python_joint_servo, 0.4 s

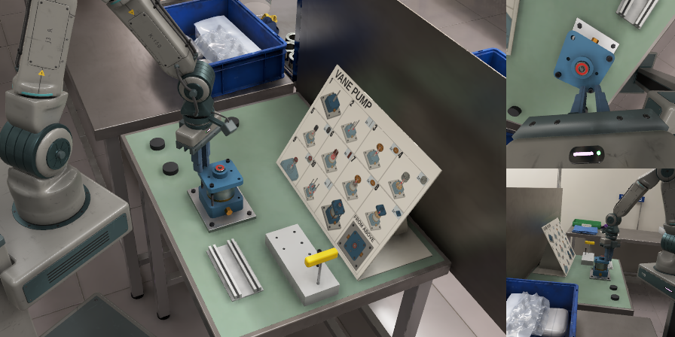R joints -11 19 -47 135 25 34 28, 351 -175 117, 1 0 -100, -99 -10 -1, 16. Torso joints 509. Base. Camera -439 -954 1047, 60 47 -65, 63 -78 1
arm.servo_j([-0.193, 0.328, -0.821, 2.365, 0.442, 0.590, 0.491])
arm.gripper.move(0.016)
torso.move(0.509)
base.move(0.000, 0.000, 0.000)

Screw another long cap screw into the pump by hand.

arm.servo_j([0.032, 0.270, -0.567, 2.368, 0.285, 0.557, -0.340])
